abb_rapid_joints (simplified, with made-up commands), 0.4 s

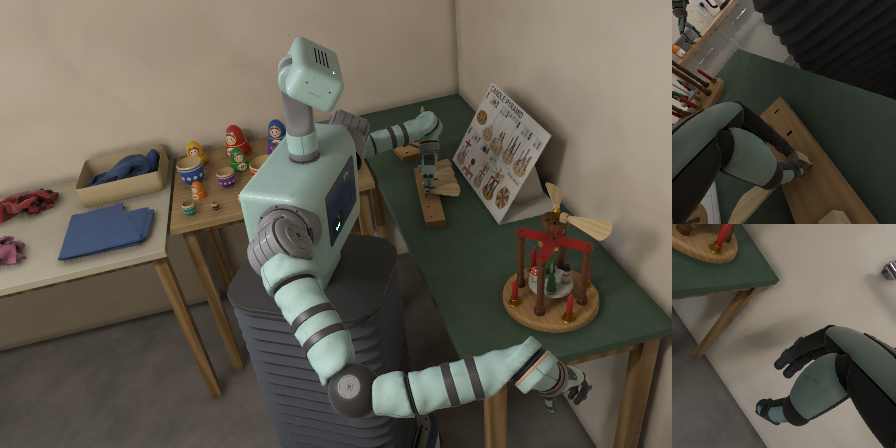R joints 45 50 -28 79 97 -77 -3, 574 -272 942, -1 0 -100, 72 70 0, 35, tips 12 15 104, 18 63 106, 4 63 105. L joints -25 45 41 87 138 -135 -51, 142 550 852, -8 -3 -100, -32 95 0, 1, tips 13 -29 105, 13 -48 105, 5 -36 58. Torso joints 296. Base. Camera 548 -1029 1897, -35 74 -57, 93 32 -16
T_ROB_R: MoveAbsJ [44.9,50.0,-28.2,79.2,96.5,-76.6,-2.6], v10, fine, tool0;
T_ROB_R: g_MoveTo 35.5;
T_ROB_R: Set_thumb [12.5,15.0,104.3];
T_ROB_R: Set_index [18.3,63.1,105.7];
T_ROB_R: Set_middle [3.8,63.0,105.1];
T_ROB_L: MoveAbsJ [-25.1,44.6,40.6,87.1,138.0,-134.6,-51.1], v10, fine, tool0;
T_ROB_L: g_MoveTo 0.8;
T_ROB_L: Set_thumb [12.6,-28.9,104.6];
T_ROB_L: Set_index [13.3,-48.2,105.4];
T_ROB_L: Set_middle [5.2,-36.4,57.6];
Set_torso [295.9];
Set_base [0.0,0.0,0.0];

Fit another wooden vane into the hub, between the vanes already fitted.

T_ROB_R: MoveAbsJ [44.8,49.8,-28.2,78.9,96.4,-76.5,-2.9], v10, fine, tool0;
T_ROB_R: g_MoveTo 35.1;
T_ROB_R: Set_thumb [12.5,15.1,104.3];
T_ROB_R: Set_index [18.2,63.1,105.6];
T_ROB_R: Set_middle [3.8,63.1,105.0];
T_ROB_L: MoveAbsJ [-25.9,46.6,40.0,95.0,140.6,-132.1,-43.1], v150, fine, tool0;
T_ROB_L: g_MoveTo 0.0;
T_ROB_L: Set_thumb [13.8,-42.1,100.1];
T_ROB_L: Set_index [15.2,-36.5,101.4];
T_ROB_L: Set_middle [5.2,-36.4,54.7];
Set_torso [297.3];
